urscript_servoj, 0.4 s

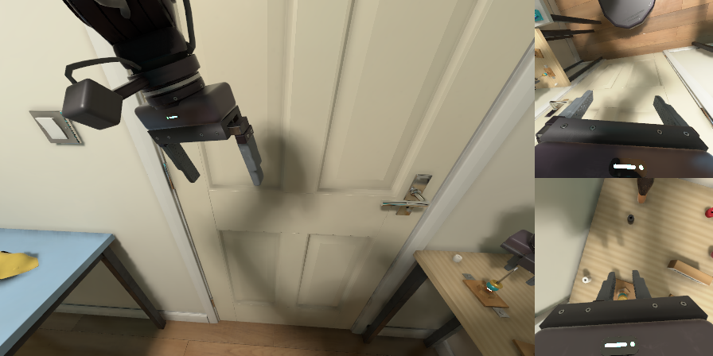R joints 14 121 -44 92 -54 11 -15, 312 -708 89, 8 -33 -94, -98 -20 -2, 30. L joints 161 25 -109 99 -71 61 148, 387 25 406, 13 -25 -96, 44 88 -17, 110. Torso joints 597. Base. Camera 142 -14 550, 84 -11 -53, -13 -99 0
servoj([0.2475, 2.1195, -0.7724, 1.6059, -0.9440, 0.1863, -0.2695]) # right
rq_move(186) # right
servoj([2.8036, 0.4353, -1.9066, 1.7237, -1.2427, 1.0656, 2.5760]) # left
rq_move(0) # left
set_torso([0.597])
set_base([0.000, 0.000, 0.0000])

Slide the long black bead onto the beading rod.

servoj([0.1911, 2.0245, -0.8677, 1.3474, -0.6971, 0.1669, -0.5544]) # right
servoj([2.8035, 0.4356, -1.9073, 1.7236, -1.2428, 1.0658, 2.5752]) # left
